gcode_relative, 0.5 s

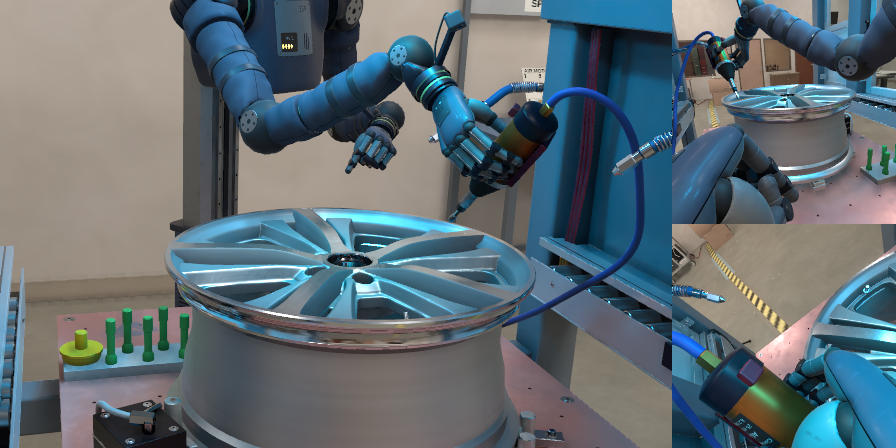R 785 -339 418, 78 42 -46, 28 -89 -35, 45, tips 15 17 124, 20 77 125, 4 76 125, -13 75 122, -28 78 109. L 304 -31 268, -14 -70 -70, -72 56 -42, 0, tips 21 -44 80, 18 -47 124, 6 -44 74, -10 -40 66, -22 -39 60. Base. Camera 1280 -1536 648, -54 80 -27, 82 57 5

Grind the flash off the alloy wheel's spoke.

T1 G91 G1 X-32.5 Y-86.6 Z2.3 A-0.1 B-0.2 C0.0 S29.6
